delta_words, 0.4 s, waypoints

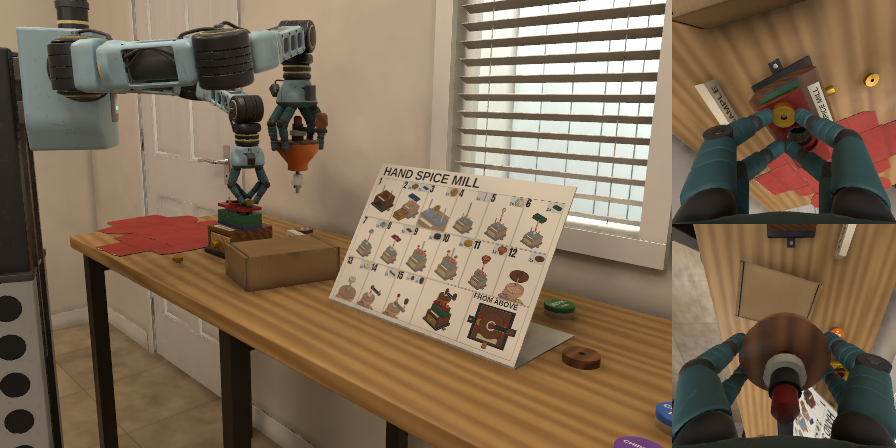R -82 104 1289, 0 100 0, 74 0 67, 76, tips 19 -45 131, 19 47 131, -19 47 131, -19 -45 131. L -221 255 1486, -2 100 8, -97 0 -24, 18, tips 19 17 131, 19 -18 131, -19 -5 127, -19 7 127. Base. Camera 406, 0 21 98, 100 -1 0

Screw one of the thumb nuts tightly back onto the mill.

R up 1 away 1 tipaway 0 close 15t499528497i507457491m507458491r504540491 L right 4 down 1 away 1 cw 14 close 15t499488496i501520492m500507497r500492496 B500500500
